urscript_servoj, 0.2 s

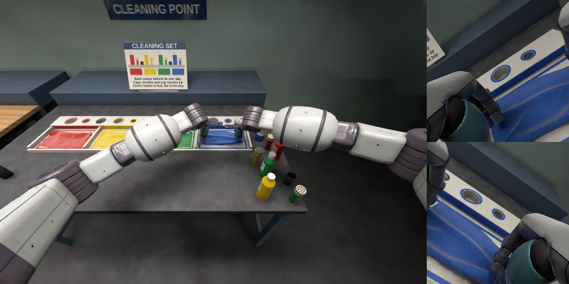R joints 95 42 -90 100 37 -63 71, 797 -135 54, 3 0 -100, 100 0 3, 0, tips 20 56 150, 30 67 153, 6 64 152. L joints 77 30 -64 96 27 -77 59, 806 49 57, 2 0 -100, -100 -1 -2, 36, tips 21 -30 153, 30 -86 155, 6 -86 154. Torso joints 472. Base. Head 0 46. Camera 201 0 634, 70 0 -72, 0 -100 0
servoj([1.6630, 0.7410, -1.5666, 1.7424, 0.6541, -1.1078, 1.2338]) # right
rq_move(255) # right
set_thumb([0.020, 0.056, 0.150]) # right
set_index([0.030, 0.067, 0.153]) # right
set_middle([0.006, 0.064, 0.152]) # right
servoj([1.3509, 0.5206, -1.1185, 1.6776, 0.4735, -1.3439, 1.0235]) # left
rq_move(179) # left
set_thumb([0.021, -0.030, 0.153]) # left
set_index([0.030, -0.086, 0.155]) # left
set_middle([0.006, -0.086, 0.154]) # left
set_torso([0.472])
set_base([0.000, 0.000, 0.0000])
set_head([-0.0008, 0.7986])

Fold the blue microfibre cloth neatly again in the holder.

set_thumb([0.024, 0.066, 0.145]) # right
set_index([0.029, 0.056, 0.149]) # right
set_middle([0.006, 0.063, 0.152]) # right
servoj([1.3501, 0.5244, -1.1223, 1.6748, 0.4878, -1.3147, 0.9891]) # left
rq_move(178) # left
set_head([0.0009, 0.7986])
